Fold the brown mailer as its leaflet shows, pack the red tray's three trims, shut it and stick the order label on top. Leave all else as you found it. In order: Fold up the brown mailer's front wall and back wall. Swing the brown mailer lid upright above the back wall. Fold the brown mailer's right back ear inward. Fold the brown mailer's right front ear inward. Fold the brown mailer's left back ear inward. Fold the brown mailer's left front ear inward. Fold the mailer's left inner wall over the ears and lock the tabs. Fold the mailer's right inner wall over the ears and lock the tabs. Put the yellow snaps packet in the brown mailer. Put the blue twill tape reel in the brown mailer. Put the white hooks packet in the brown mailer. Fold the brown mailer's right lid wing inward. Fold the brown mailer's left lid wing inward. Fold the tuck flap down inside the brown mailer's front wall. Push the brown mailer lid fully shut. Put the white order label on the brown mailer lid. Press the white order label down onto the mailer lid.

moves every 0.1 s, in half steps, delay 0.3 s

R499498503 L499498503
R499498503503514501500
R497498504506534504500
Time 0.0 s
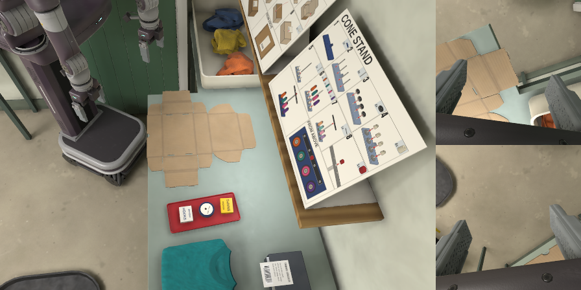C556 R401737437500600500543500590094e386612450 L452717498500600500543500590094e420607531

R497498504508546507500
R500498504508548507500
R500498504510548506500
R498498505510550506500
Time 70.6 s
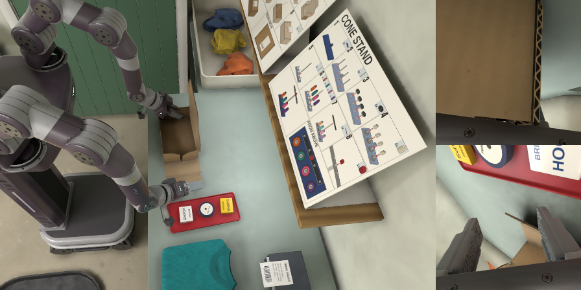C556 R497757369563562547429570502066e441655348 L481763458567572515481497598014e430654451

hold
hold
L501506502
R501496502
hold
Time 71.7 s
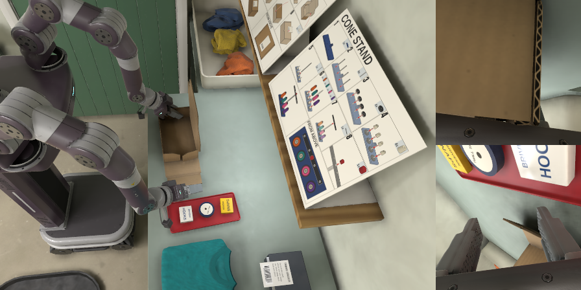C556 R497758369564562546429570505066e441656348 L481763458567572515481497598014e430654451

R492472538523524527500
R491472527525532527500
R490472525527536527500
R487472531527536527500
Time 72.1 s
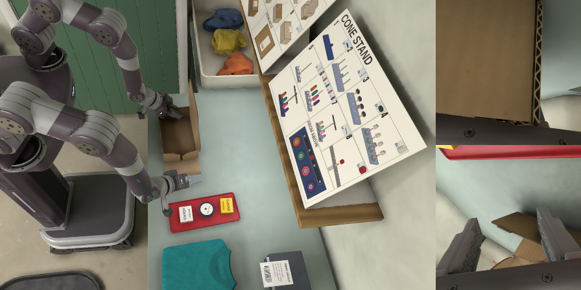C556 R496756377559565548424564506066e442651354 L481763458567572515481497598014e430654451

R487470540526536525503
R488468551526538525503
R488470556525540523500
R491484552525538523500
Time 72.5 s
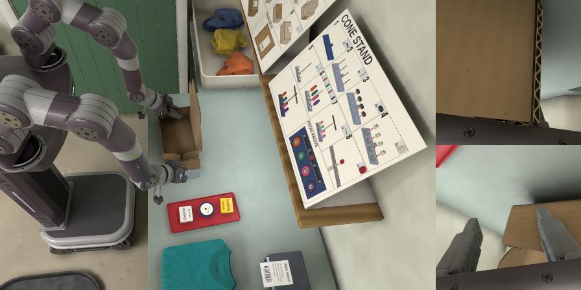C556 R494750383557568546418543537066e441643359 L481763458567572515481497598014e430654451

R492500545526538525500
R495510539525538523500
R496520540526538520485
R495528552524538517500
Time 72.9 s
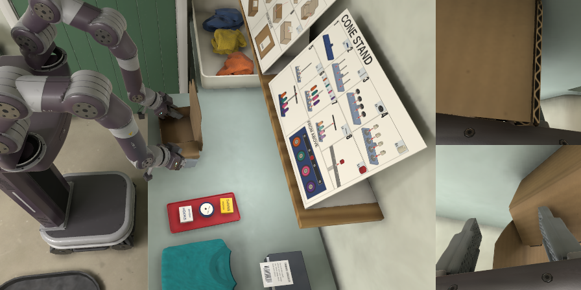C556 R491743395556571542430515570069e439636370 L481763458567572515480497598014e430654451

R496532558521536514476
R500532543512528510500
R501534524500520504496
R505536509486518498500
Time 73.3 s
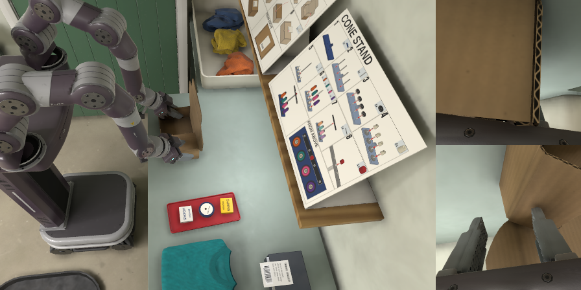C556 R490747403556573540450492586055e439639379 L481763458567572516480497598014e430654451

R502542499478520496500
R501544497480518497500
R500538496483512497492
R499520494490506498500
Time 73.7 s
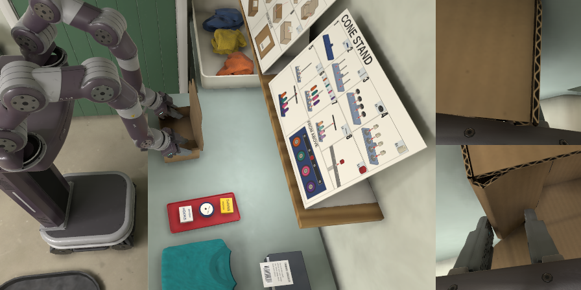C556 R490755410561574528471488595039e439645389 L481763459567572516480497598014e430654451

R498510496496502500490
R499502494
R500500496497502499490
R500498496496504500500
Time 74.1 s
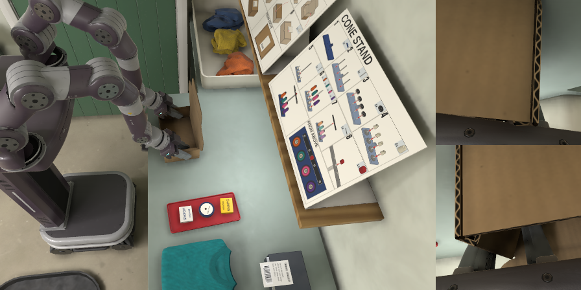C556 R491761409564575513480499598032e438651395 L481763459567572516480497598014e430654451

R500498500496504500491
R500496500495504498491
R501496502495504498493
hold
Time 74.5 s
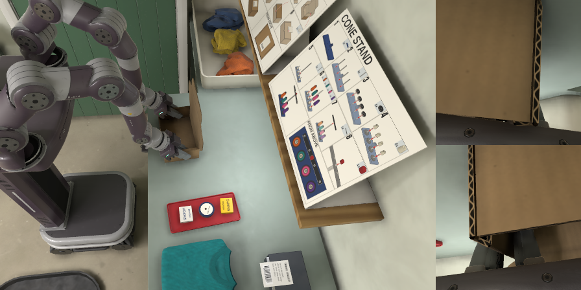C556 R491762407564576511482501598017e438651395 L481763459567572516480498598014e430654452

hold
R504502500500504491507
R505508497501504484500
R503518496500502487507
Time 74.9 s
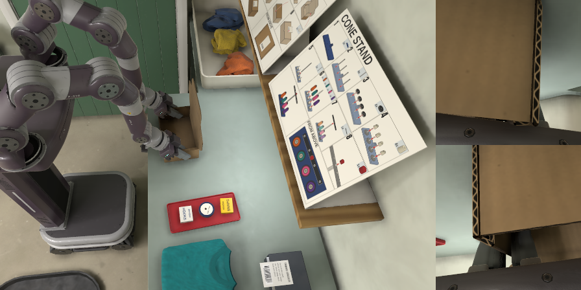C556 R491762407565576509483503598013e438651395 L481763459567572515481498598014e430654452

R501526497
R501528497497502499507
R501530497
R501528497
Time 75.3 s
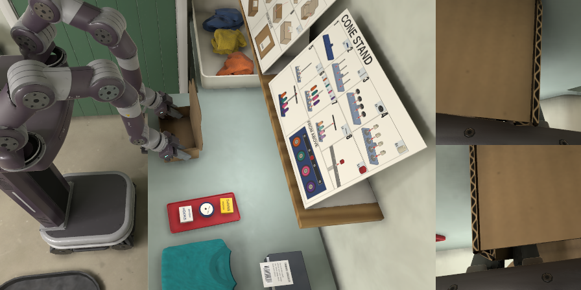C556 R491762407570571510484503599015e438654395 L481763459567572515481498598014e430654452

R501526497500500496507
R501526497
R503524496499500494507
hold
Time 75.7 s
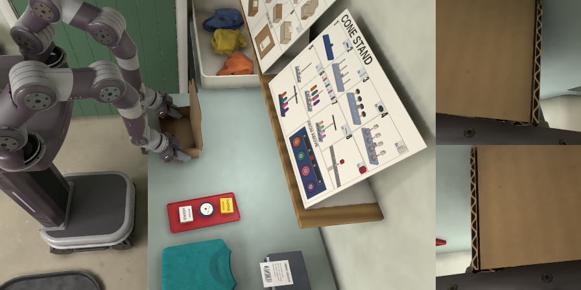C556 R491764406569572509484503599016e439655396 L481763459568572515480498598014e430654452

hold
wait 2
R503508496 L502502499
R504496495500500491521 L502498499504500495523
R504492495 L500496500
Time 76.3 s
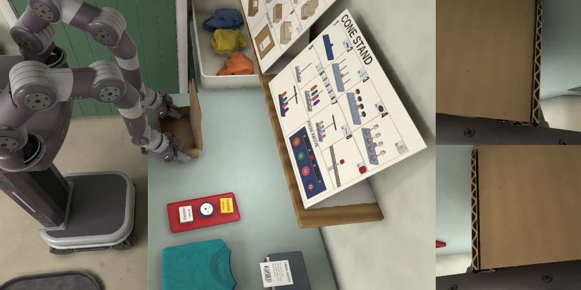C556 R491764406567574509484503599015e439654396 L481763459568572515480498598014e430654452

R501484497 L498488501
R492450497 L492452497
R487412496 L485412497501502497500
R486404482498500505500 L479398502498514496500
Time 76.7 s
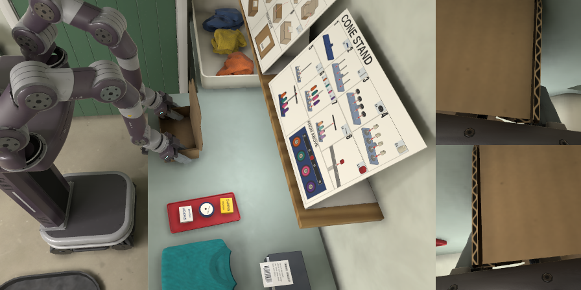C556 R491764406568573508484503599036e439654396 L481763459568572516481497598037e430653451

R491416469497500517508 L480404510495528496500
R502452452501496529500 L484424517494540496500
R513486437504492538511 L488444520493550495503
R518498430497496542500 L489454522492556493500
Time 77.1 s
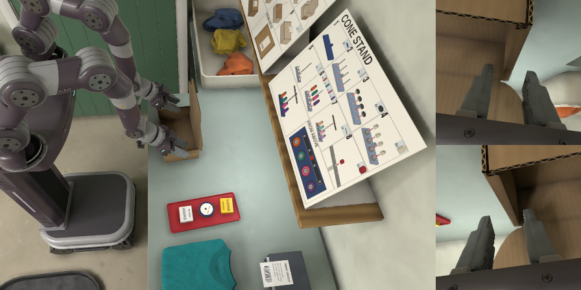C556 R489751405569572509484504599036e434639393 L479750458569571514483497598037e424639453

R512500431490500541505 L487458522490556494500
R509500435488500542500 L483458524489556492500
R509498435490500541506 L482460523489556492500
R511500434492500542500 L484458517492558493500
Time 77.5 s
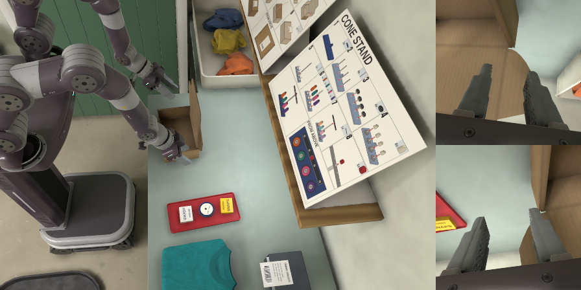C556 R491743392546588510481499598049e435629380 L476733463572568484520502598040e416628469

R514500435496500540507e546532467 L487458514492558493500e502496530
R526500437497506524500 L488458508490556494503
R539500440499514507506 L487458505490556494500
R544498441500516500500 L487456497492556493500
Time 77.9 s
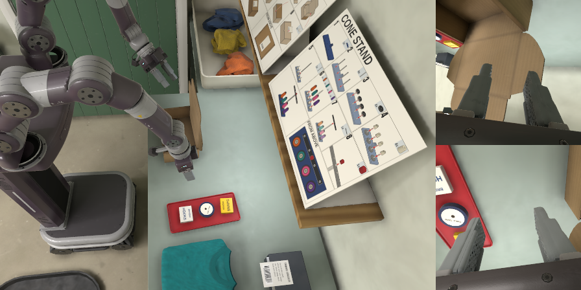C556 R494743380520598503481501598060e441632373 L473725467563562454555506583040e414624485

R545498443499516498507 L491454491492556493500
R545500443499518498500 L491454487491556496500
R542500447499516498500 L491458487491552496500
R526498467499510498500 L494474492494534496500
